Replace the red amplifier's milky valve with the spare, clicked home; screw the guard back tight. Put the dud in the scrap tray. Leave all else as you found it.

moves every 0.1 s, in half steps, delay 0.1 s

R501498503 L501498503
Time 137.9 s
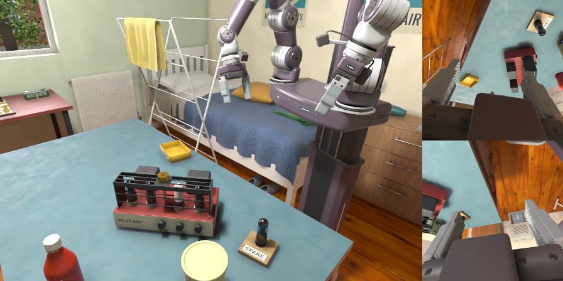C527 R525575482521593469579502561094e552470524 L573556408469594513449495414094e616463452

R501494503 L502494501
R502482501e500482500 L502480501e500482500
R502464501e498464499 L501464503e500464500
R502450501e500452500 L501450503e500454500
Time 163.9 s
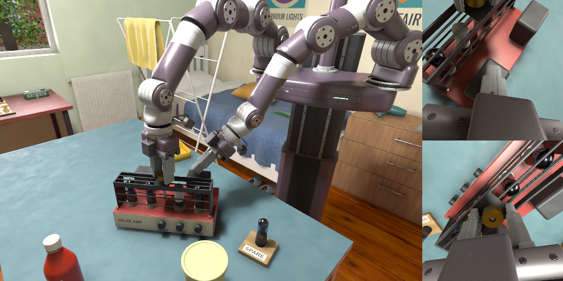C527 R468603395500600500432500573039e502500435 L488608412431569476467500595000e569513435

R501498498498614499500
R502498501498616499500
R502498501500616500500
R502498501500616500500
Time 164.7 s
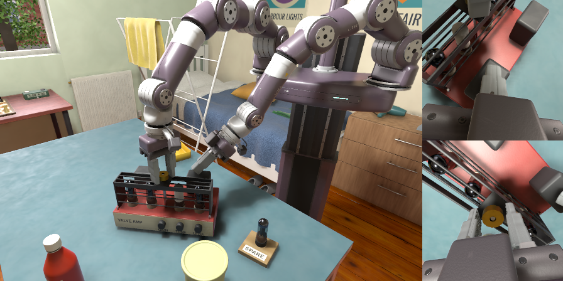C527 R468603395500600500579500562039e502500435 L488608412431569476467500595000e569513435

R500498500500616500500
R500498500500616500500
R502500501498608499500
R503498499498568499500
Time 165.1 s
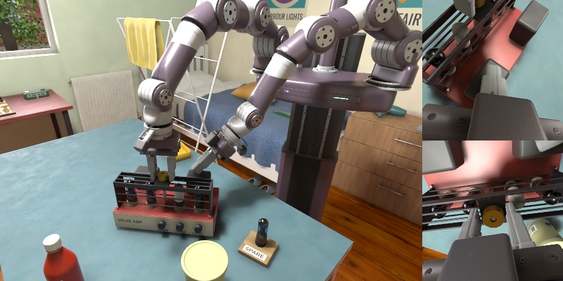C527 R468603395500600500598500483039e502500435 L488608412431569476467500595000e569513435

R502498501500526500500
hold
hold
R503500499500500500475
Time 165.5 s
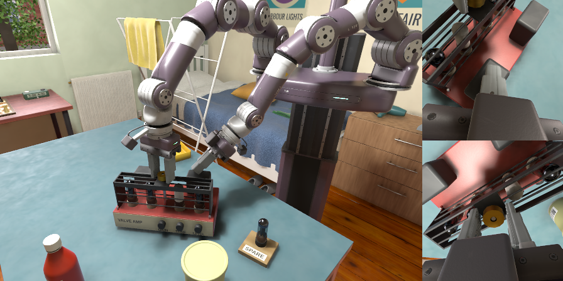C527 R468603395500600500588500453039e502500435 L488608412431569476467500595000e569513435

hold
hold
R502498501
R502498501500492500500
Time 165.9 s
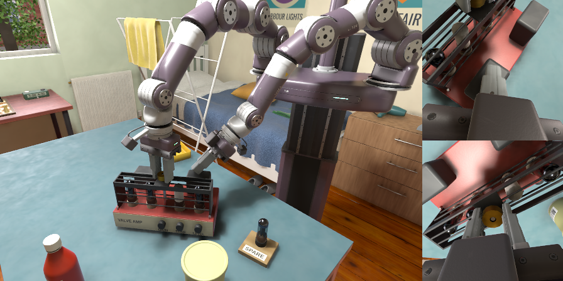C527 R468603395500600500588500453030e502500435 L488608412431569476467500595000e569513435

R502498501500454500500
R502498501500412500500
R502498501500388500500
R502498501502384501500
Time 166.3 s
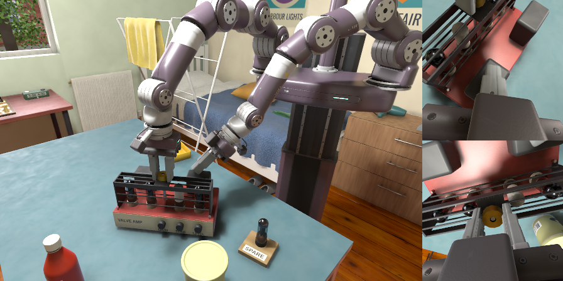C527 R468603395500600500600500493030e502500435 L488608412431569476467500595000e569513435

R502498501501384503500
R502498501499384502500
R502498501499386502500
R502498501501386503500
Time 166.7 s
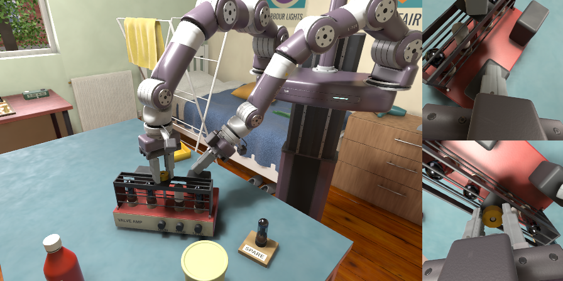C527 R468603395501600500572500570030e502500435 L488608412431569476467500595000e569513435

R502498501501384503500
R502498501499384502500
R502498501499384502500
R502498501499384502500
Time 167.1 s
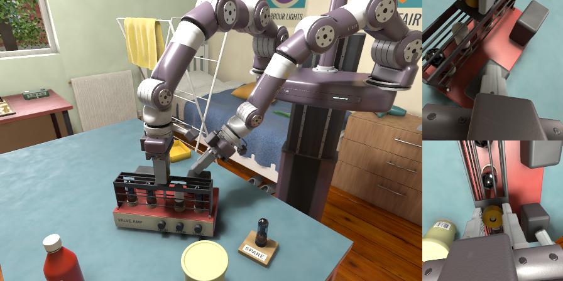C527 R468603395500600500497500600030e502500435 L488608412431569476467500595000e569513435

R502498501499384502500
R502498501499386502500
R502498501499386502500
R502498501499384502500
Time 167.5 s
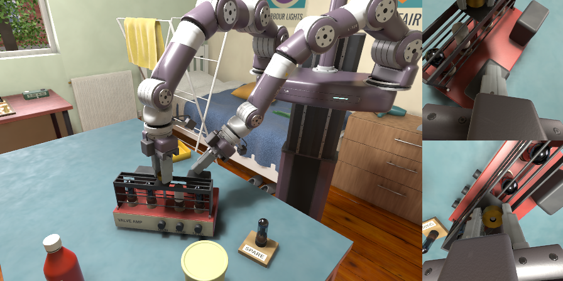C527 R468603395500600500424500565030e503500435 L488608412431569476467500595000e569513435

R502498501501384503500
R502498501501384503500
R502498501501384503500
R502498501501384503500
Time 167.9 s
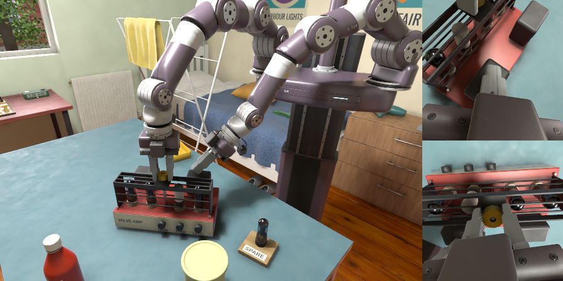C527 R468603395501600500401501488030e502500435 L488608412431569476467500595000e569513435

R502498501501384503500
R502498501499384502500
R502498501499384502500
R502498501499386502500
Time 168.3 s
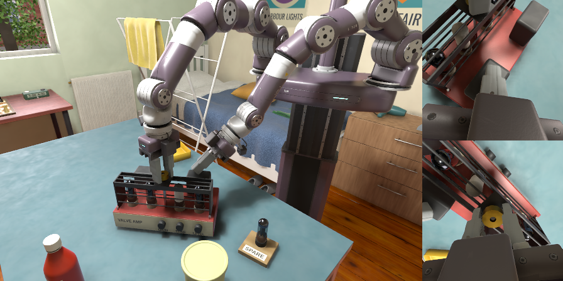C527 R468603395501600500442501418030e502500435 L488608412431569476467500595000e569513435

R502498501499386502500
R502498501499384502500
R502498501499384502500
R502498501499392502500
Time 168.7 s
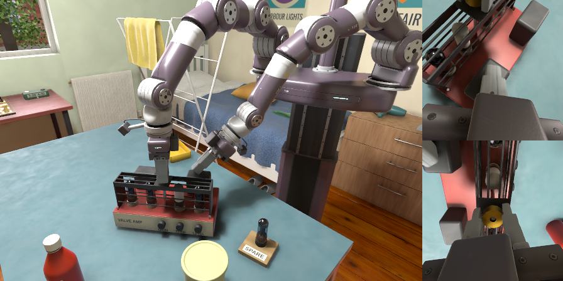C527 R468603395500600500521500402030e503500435 L488608412431569476467500595000e569513435

R502496501500430500500
R502492501
hold
hold
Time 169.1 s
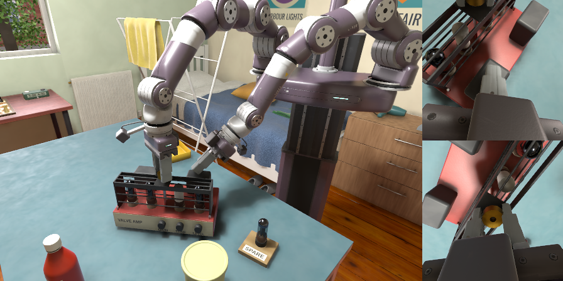C527 R468602395500600500559500419030e503500435 L488608412431569476467500595000e569513435

hold
R502486501 L516486503502500494500
R502472501 L527456507503500493500
R508454501 L549450512505500489500
R519448506499498502500 L586476524507500483500
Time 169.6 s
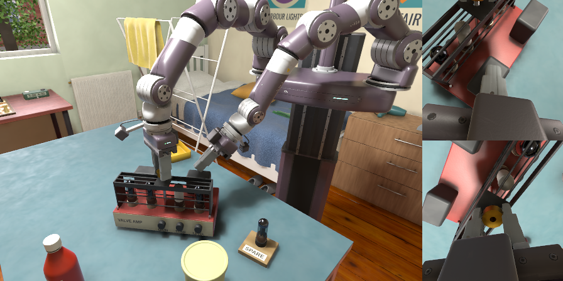C527 R467600395501600500558500419030e503498436 L490605412433571477467500595000e570508435

R554462516499492502500 L607494529509502480500
R587484524502488501500 L611502530509502480500
R604504527502484501500 L612504528509500478500
R606518526501482498500 L612504528509500478500
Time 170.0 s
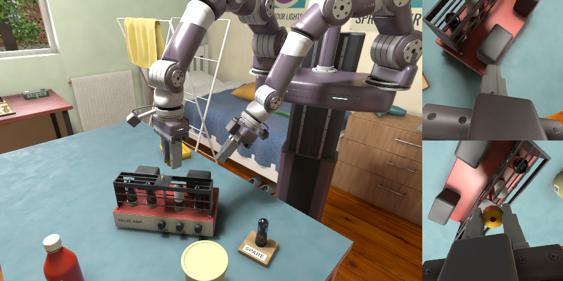C527 R477593397499600500562500422030e509487438 L509602418442580482468499595000e577496437

R603534522501482498500 L610504527508500477500
R599546518500482500500 L607504529508502477500
R590562514500480500500 L601504528509502480500
R581572513500480500500 L592502524507500483500
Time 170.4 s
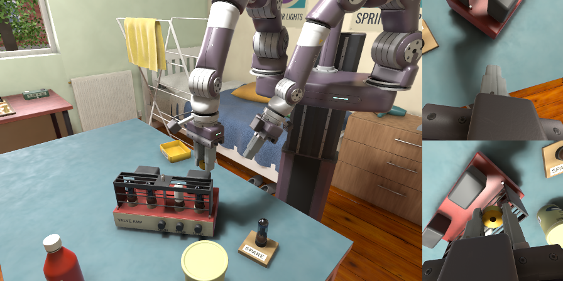C527 R498599402499600500572501430030e519484436 L531602423455588487469498595000e585488438

R576582511501482498500 L573502518506500487500
R571586511498484499500 L553502514505500489500
R567590511498484499500 L529502508
R563590510498484499500e525568456 Le504498502
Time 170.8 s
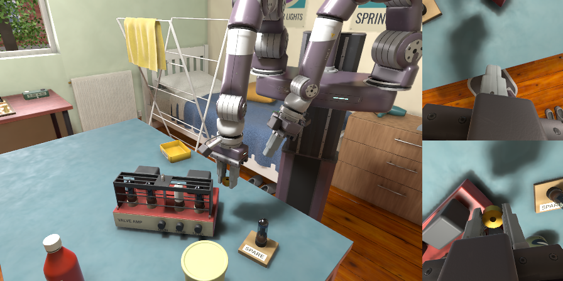C527 R514615404499600501581501441030e525493429 L546603427463592491469497595000e589484439

R557586509500484500500
R549580508498488499500
R533568505498492499500
R518554503
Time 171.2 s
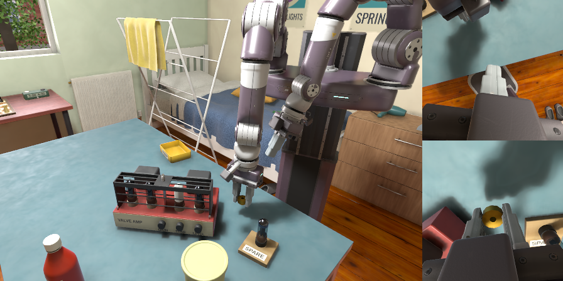C527 R525634406500600501587501450030e531508422 L547603428464593491468497595000e590484439

R507542503499498502500
R504532502
R502516501
R501508503500500500518
